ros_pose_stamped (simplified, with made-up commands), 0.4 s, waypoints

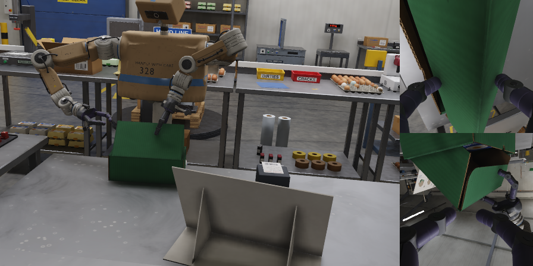R 357 -188 191, 49 87 -11, -86 50 14, 22, tips 0 -20 146, 0 19 146. L 407 40 175, 35 -35 -87, 93 4 36, 61, tips 0 41 146, 0 -37 146. Base. Camera 2029 283 693, -95 -4 -30, -6 100 6
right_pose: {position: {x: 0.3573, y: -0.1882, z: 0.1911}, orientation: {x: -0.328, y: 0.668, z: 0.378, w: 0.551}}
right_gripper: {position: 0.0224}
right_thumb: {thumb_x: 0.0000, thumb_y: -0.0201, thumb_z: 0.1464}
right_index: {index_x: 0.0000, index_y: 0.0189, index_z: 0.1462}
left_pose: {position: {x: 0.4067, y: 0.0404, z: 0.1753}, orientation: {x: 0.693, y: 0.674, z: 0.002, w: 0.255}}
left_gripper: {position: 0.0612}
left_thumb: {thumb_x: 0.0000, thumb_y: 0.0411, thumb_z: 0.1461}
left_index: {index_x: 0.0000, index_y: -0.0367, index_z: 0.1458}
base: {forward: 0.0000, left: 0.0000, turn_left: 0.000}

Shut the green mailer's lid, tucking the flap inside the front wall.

right_pose: {position: {x: 0.3573, y: -0.1882, z: 0.1912}, orientation: {x: -0.328, y: 0.667, z: 0.378, w: 0.551}}
right_gripper: {position: 0.0227}
right_thumb: {thumb_x: 0.0000, thumb_y: -0.0200, thumb_z: 0.1456}
right_index: {index_x: 0.0000, index_y: 0.0193, index_z: 0.1463}
left_pose: {position: {x: 0.3900, y: 0.0405, z: 0.1413}, orientation: {x: 0.694, y: 0.647, z: 0.054, w: 0.311}}
left_gripper: {position: 0.0590}
left_thumb: {thumb_x: 0.0000, thumb_y: 0.0405, thumb_z: 0.1457}
left_index: {index_x: 0.0000, index_y: -0.0360, index_z: 0.1468}
